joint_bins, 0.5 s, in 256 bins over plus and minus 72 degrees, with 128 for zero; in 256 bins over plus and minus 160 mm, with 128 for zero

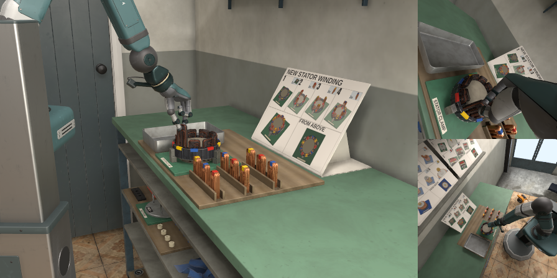R joints 54 19 137 -15 -16, 322 -355 141, -11 -13 -99, 75 -66 1, 0, tips 14 36 124, 16 56 125, 6 44 64. Torso joints 716. Base. Camera -871 -470 462, 96 3 -29, 3 -100 -1

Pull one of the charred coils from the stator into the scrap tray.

123 128 104 165 137 1 127 120 134 126 136 135 128 129 126 128 128 128 128
